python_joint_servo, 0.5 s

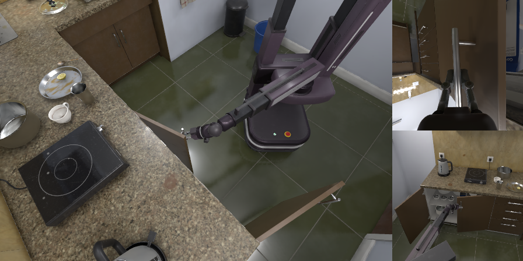R joints 55 87 91 -48 -44 58, 422 -712 217, -2 -89 -46, 100 -2 1, 11. Torso joints 274. Camera 873 -586 1171, -46 -5 -89, -3 100 -4
arm.servo_j([0.963, 0.087, 0.091, -0.840, -0.770, 1.006])
arm.gripper.move(0.011)
torso.move(0.274)

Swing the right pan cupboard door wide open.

arm.servo_j([1.048, 0.058, 0.062, -0.696, -0.644, 0.808])
arm.gripper.move(0.001)
